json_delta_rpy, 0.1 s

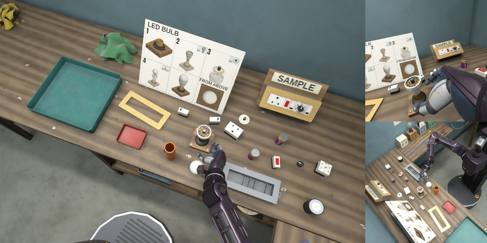R 571 -95 136, 28 73 -63, 93 -37 0, 32, tips 13 9 105, 13 69 105, 5 37 62, -8 34 55, -18 33 50. Base. Camera 302 -150 980, 34 20 -92, 53 -85 1

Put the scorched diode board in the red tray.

{"arm": {"position": {"x": 12.8, "y": 2.2, "z": 7.5}, "rotation": {"roll": -0.6, "pitch": 0.3, "yaw": -1.3}, "grip": 0.33, "little": {"little_x": 1.0, "little_y": 0.0, "little_z": 0.8}}}
